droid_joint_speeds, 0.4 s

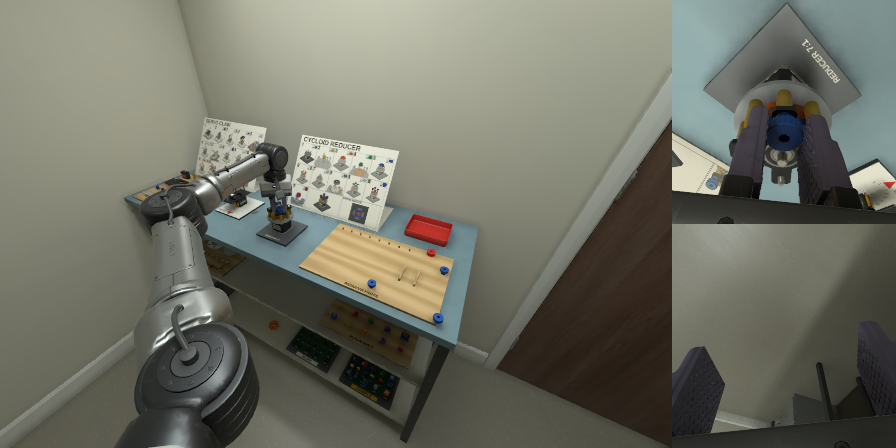R joints -8 112 26 114 -63 96 -148, 377 -427 292, 0 0 -100, 0 -100 0, 94. L joints 88 120 -84 68 89 -94 -140, 58 850 132, 0 0 -100, -100 -2 0, 24. Torso joints 294. Base. Head 84 35. Camera 169 88 581, 9 82 -57, 99 -10 0

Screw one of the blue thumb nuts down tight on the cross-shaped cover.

[0.00, 0.00, 0.00, 0.01, 0.00, 0.00, 0.00, 0.00, 0.00, 0.00, 0.00, -0.01, 0.00, 0.00, 0.00, 0.59, 0.000, 0.000, 0.000, 0.000, 0.00, 0.00]
